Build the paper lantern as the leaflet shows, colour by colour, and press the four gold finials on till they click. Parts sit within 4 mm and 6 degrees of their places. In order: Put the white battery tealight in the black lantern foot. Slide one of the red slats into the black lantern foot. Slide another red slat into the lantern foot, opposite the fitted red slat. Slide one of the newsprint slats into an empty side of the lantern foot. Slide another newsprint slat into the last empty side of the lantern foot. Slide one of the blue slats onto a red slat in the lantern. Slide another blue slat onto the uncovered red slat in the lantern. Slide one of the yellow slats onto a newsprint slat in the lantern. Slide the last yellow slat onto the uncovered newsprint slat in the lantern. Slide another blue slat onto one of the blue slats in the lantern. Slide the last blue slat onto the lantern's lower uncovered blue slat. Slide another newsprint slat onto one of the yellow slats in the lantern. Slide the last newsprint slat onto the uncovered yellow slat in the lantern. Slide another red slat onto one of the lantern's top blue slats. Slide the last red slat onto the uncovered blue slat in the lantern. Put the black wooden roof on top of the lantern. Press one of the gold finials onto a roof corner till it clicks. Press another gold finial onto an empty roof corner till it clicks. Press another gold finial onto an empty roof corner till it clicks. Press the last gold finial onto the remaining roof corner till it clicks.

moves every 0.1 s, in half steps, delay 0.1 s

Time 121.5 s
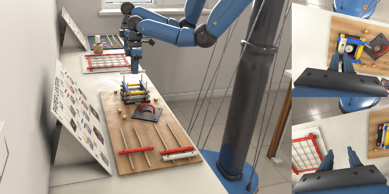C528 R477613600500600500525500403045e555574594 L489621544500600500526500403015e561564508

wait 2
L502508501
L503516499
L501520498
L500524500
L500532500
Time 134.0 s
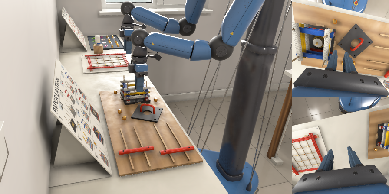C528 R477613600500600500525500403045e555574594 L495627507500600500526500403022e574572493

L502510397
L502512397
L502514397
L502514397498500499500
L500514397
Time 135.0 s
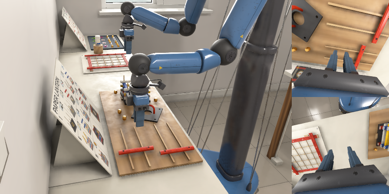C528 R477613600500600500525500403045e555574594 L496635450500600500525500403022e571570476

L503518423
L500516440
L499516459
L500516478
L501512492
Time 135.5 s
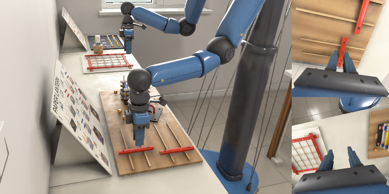C528 R477613600500600500525500403045e555574594 L496640431500600500525500403022e565566468

hold
hold
hold
hold
hold
L500514500
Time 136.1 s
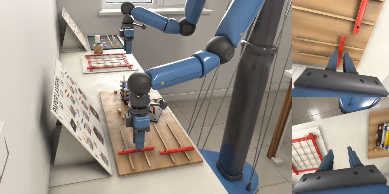C528 R477613600500600500525500403045e555574594 L496641430500600500526500403022e565566467

L499526502
L499526502
L500520500
L500512500
hold
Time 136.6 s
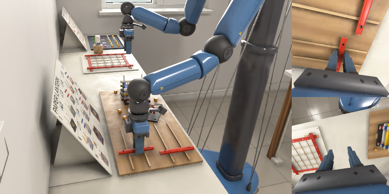C528 R477613600500600500525500403045e555574594 L496647430500600500526500403022e563565467

hold
hold
hold
L502500501500502500488
hold
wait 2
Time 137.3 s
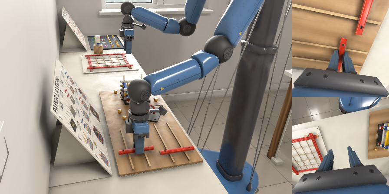C528 R477613600500600500525500403045e555574594 L496647430500600500525500403015e563565467

hold
hold
L500492500500502500494
L500480500500506500500
L500466506500514500500
L497454514500524500500
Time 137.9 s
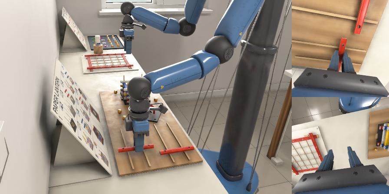C528 R477613600500600500525500403045e555574594 L496644430500600500521500402015e564565467

L496450526500532500500
L495452539500536500500
L491458548501538498500
L490464556501538498500
L488470566502538501500
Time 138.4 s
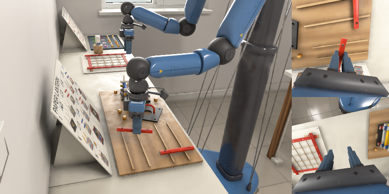C528 R478613600500600500525500403045e555574594 L494632440500600499489499401015e567568472

L487474575502538501500
L487478581500538500500
L487482585500536500500
L487486585501536498500
L487488581501538498500
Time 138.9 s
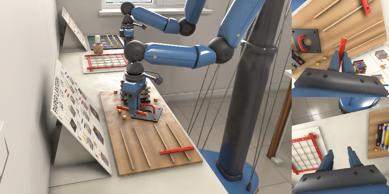C528 R478613600500600500525500403045e555574594 L491625462500600499455499411015e569570479

L485490576502538501500
L487490575502538501500
L488488577502538501500
L488488579500538500500
L487488581500536500500
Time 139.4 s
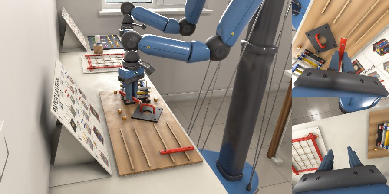C528 R477613600500600500525500403045e555574594 L487622483500600500425500433015e567570486

L486488583500536500500
L484488588502536501500
L483488597503532499500
L483488601501530498500
L485490597500528500500
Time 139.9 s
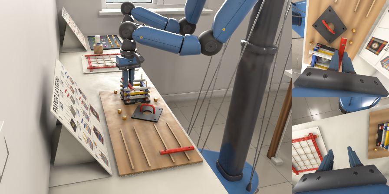C528 R477613600500600500525500403045e555574594 L483619508501600500408500462015e562567494

L487496587502522501500
L487502570502512501500
L492508546
L497512525
L498512510
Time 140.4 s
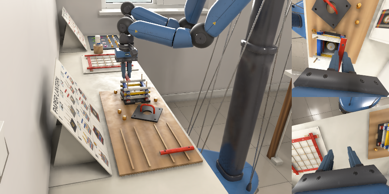C528 R477613600500600500525500403045e555574594 L480620527500600500403500475015e556562502

hold
hold
hold
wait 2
L503500499501500503500
L501504498502500505500
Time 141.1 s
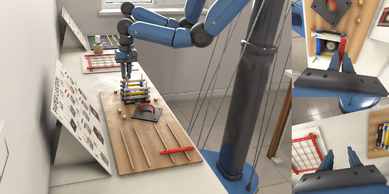C528 R477613600500600500525500403045e555574594 L480621528500600500403500474015e555562503

L501510498502500505500
L501516498
L500524500
L500528500
L502526501
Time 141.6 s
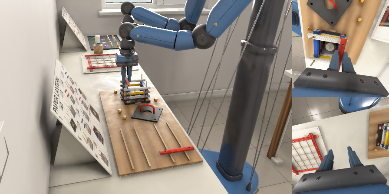C528 R478613600500600500525500403045e555574594 L480626528497600501403498474015e557563502

L500520500
L500510500
L500502500
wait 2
L502500501500500500510
L502500501500500500507
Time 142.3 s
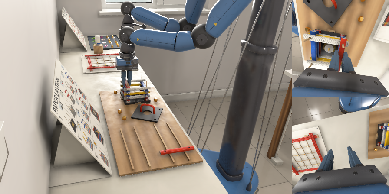C528 R477613600500600500525500403045e555574594 L480629528497600501403498474015e557563502

hold
hold
L501490498500498500500
L501474498500494500500
L504460491500486500500
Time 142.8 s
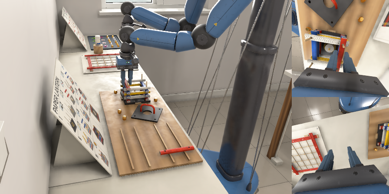C528 R477613600500600500525500403045e555574594 L480628528497600501404498473022e557563502

L512452477501476498500
L523460460501468498500
L532482442500464500500
L540502428501462498500
L542512422501460498500
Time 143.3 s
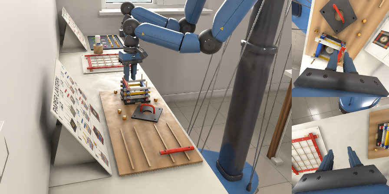C528 R477613600500600500525500403045e555574594 L484619519497600501412498452022e563567498

L541516424498460499500
L541516426498462499500
L540516428501462498500
L540516428501462498500
L540516428498462499500
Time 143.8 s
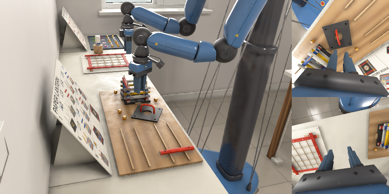C528 R477613600500600500525500403045e555574594 L497624496498600501439500420022e576573490

L540516428498462499500
L539514429501462498500
L539514429501462498500
L540516428498462499500
L539516425498462499500
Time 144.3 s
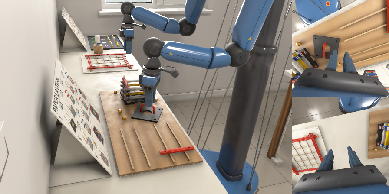C528 R478613600500600500525500403045e555574594 L508628476499600501472500404022e587575486

L542516422498462499500
L545516421498462499500
L546518417501466498500
L549520410501470498500
L550522408498472499500
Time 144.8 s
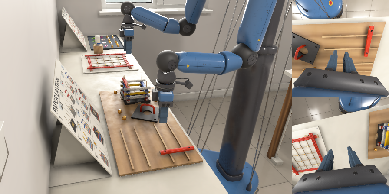C528 R478613600500600500525500403045e555574594 L520633454500600501507501400022e593576484

L548522412498472499500
L542522422498480499500
L534522436498490499500
L522520455
L512520477
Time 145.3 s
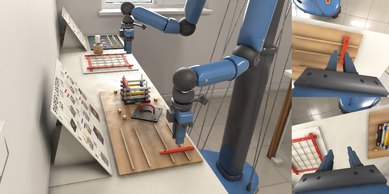C528 R478613600500600500525500403045e555574594 L531639433500600500525500403022e594576482

L506514491
hold
L500500500
hold
hold
hold
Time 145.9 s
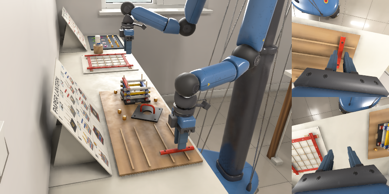C528 R477613600500600500525500403045e555574594 L532641431500600500525500403022e594576481

L499514502
L497526501
L498526499
L500520500
L502512501
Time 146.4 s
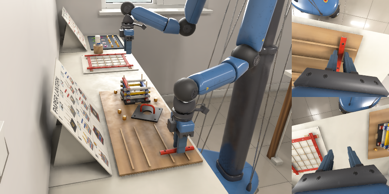C528 R477613600500600500525500403045e555574594 L532646431500600500525500403022e593576481

hold
hold
L500498500
hold
hold
L500500500500500500488
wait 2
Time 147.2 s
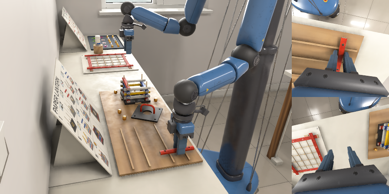C528 R477613600500600500525500403045e555574594 L532647431500600500525500403022e593576481

hold
hold
hold
L500492500500502500494
L499478502500506500500
L499464508500514500500
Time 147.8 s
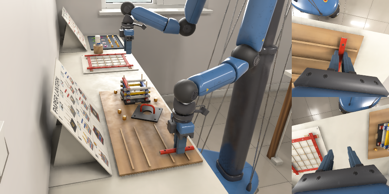C528 R477613600500600500525500403045e555574594 L532647431500600500524500403015e593576481

L495452517500524500500
L491446529500534500500
L487450542501538498500
L484458556501538498500
L480464565502536501500
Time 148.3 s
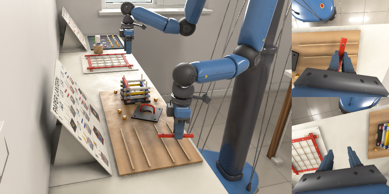C528 R478613600500600500525500403045e555574594 L530634437500600499499499400015e596576483

L478470575502538501500
L475476583502538501500
L473480588500538500500
L475484589501538498500
L474488587503538499500
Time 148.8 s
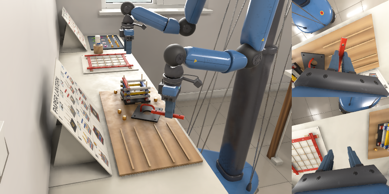C528 R478613600500600500525500403045e555574594 L524626459500600499464499407015e598576486

L474490582502538501500
L475490578502538501500
L475490578502536501500
L475490583502536501500
L475488585502538501500
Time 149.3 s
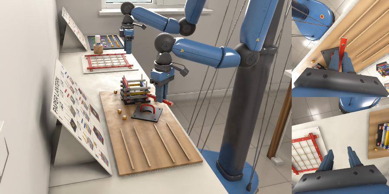C528 R477613600500600500525500403045e555574594 L517623481500600499433500426015e596576487

L475488585502538501500
L474488587500538500500
L472488592500536500500
L469488599503532499500
L468488601503528499500
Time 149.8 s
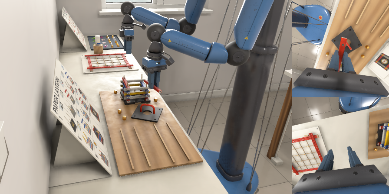C528 R478613600500600500525500403045e555574594 L510620506500600499411499454015e587575491

L469492598502526501500
L475496585502522501500
L481502570
L487508549500504500500
L492514525
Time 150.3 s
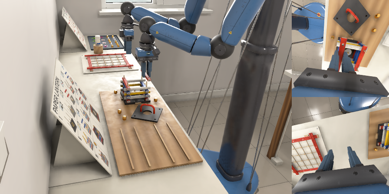C528 R477613600500600500525500403045e555574594 L503619529500600500403500474015e575572499

L496512509
hold
hold
hold
L500500500
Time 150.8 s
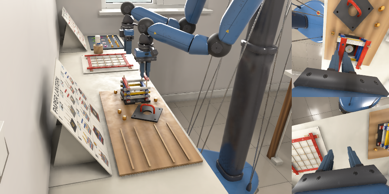C528 R478613600500600500525500403045e555574594 L501621534500600500403500475015e573571501

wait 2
L500506500502498501500
L502516501
L502524501
L500530500
L500528500
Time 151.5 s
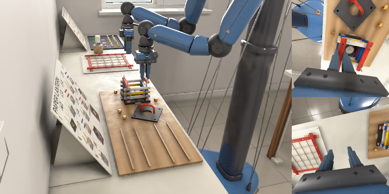C528 R477613600500600500525500403045e555574594 L502625534500600500403500474015e574571500

L500524500
L500514500
hold
hold
hold
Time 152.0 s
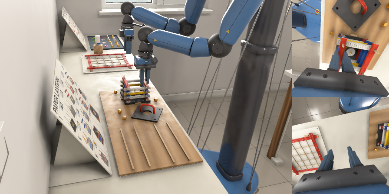C528 R477613600500600500525500403045e555574594 L501630534500600500403500474015e574571500

hold
L500500500500500500510
L500500500500500500507
hold
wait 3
L502492501500498500500
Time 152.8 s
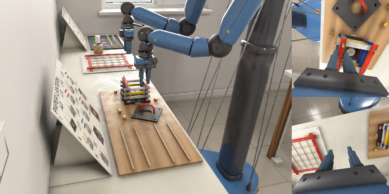C528 R477613600500600500525500403045e555574594 L501630534500600500403500474022e574571500

L501482498500494500500
L500476496500484500500
L502470490500474500500
L502468484500466500500
L503474477500462500500
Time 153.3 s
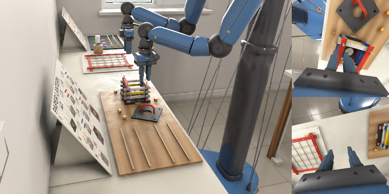C528 R477613600500600500525500403045e555574594 L502625533500600501407500463022e574571500

L503480471500462500500
L505486465500462500500
L506492459500462500500
L503496454500462500500
L506500448500462500500
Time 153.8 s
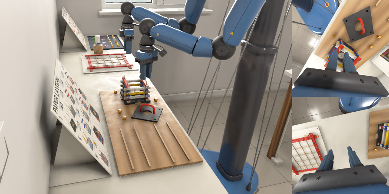C528 R477613600500600500525500403045e555574594 L502620524499600501427500432022e577573497

L506504442498462499500
L506508438498462499500
L508512437501462498500
L507518438500464500500
L505526444500466500500
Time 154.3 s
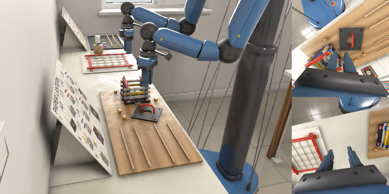C528 R477613600500600500525500403045e555574594 L504621508500600501457501410022e581574492

L504534452500476500500
L505544461
L503546475498498499500
L502536490
L501520498
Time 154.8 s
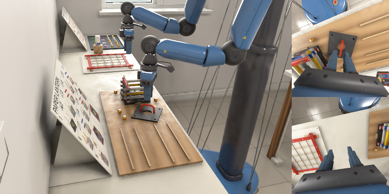C528 R478613600500600500525500403045e555574594 L505632496500600501474501404022e585575489

hold
L500500500
hold
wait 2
L500510500
L500522500
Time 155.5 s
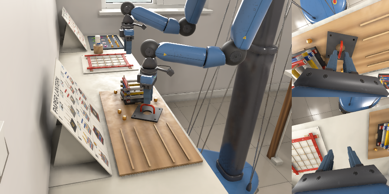C528 R478613600500600500525500403045e555574594 L505634496500600500473500404022e585575489

L498530499499500502500
L500532500
L500526500
L500518500
hold
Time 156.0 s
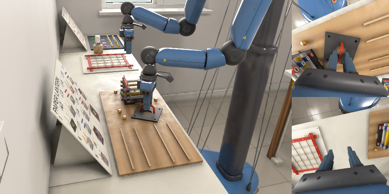C528 R477613600500600500525500403045e555574594 L505642496500600500473500404022e584575489

hold
hold
hold
L500500500500500500478
hold
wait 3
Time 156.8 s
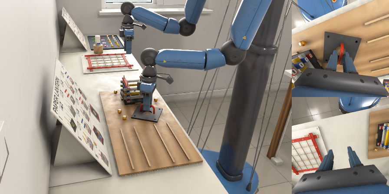C528 R477613600500600500525500403045e555574594 L505643496500600500473500404018e584575489

hold
L500496500
L500482500500502500500
L500464500500508500500
L501438503500520500500
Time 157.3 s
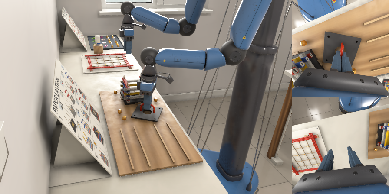C528 R477613600500600500525500403045e555574594 L505641496500600500473500404007e584575489

L500420506500530500500
L496420509500534500500
L495430513501538498500
L493442517501538498500
L493452519500538500500
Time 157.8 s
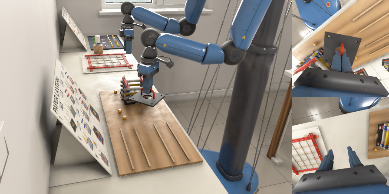C528 R478613600500600500525500403045e555574594 L504622498499600500447500415007e583574489

L491462522500538500500
L490472524498538499500
L489480528500538500500
L486486535500538500500
L478490556500538500500
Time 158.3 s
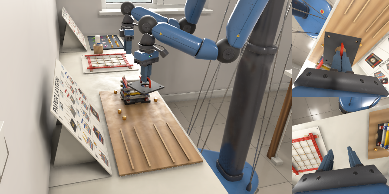C528 R477613600500600500525500403045e555574594 L502613504500600500420500440007e578573491

L469494578500538500500
L465498587500536500500
L466498585502532501500
L471502572502520501500
L478508556500508500500
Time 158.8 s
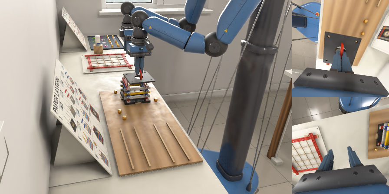C528 R477613600500600500525500403045e555574594 L494612524500600500404500471007e568569499

L487514533
L494516515
hold
L500502500
hold
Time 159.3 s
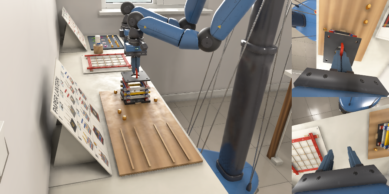C528 R477613600500600500525500403045e555574594 L490615533500600500403500474007e564566503

hold
L502498501
hold
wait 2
L497504501501500503500
L497512501
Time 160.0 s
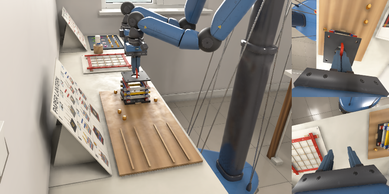C528 R477613600500600500525500403045e555574594 L490615533500600500403500474007e564567503

L500518500
L500518500
L500518500
L502516501
L502510501
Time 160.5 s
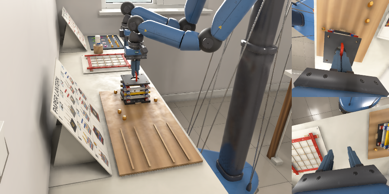C528 R477613600500600500525500403045e555574594 L490619533499600500403499474007e564567503

hold
L500500500
hold
L500500500500502500520
hold
hold
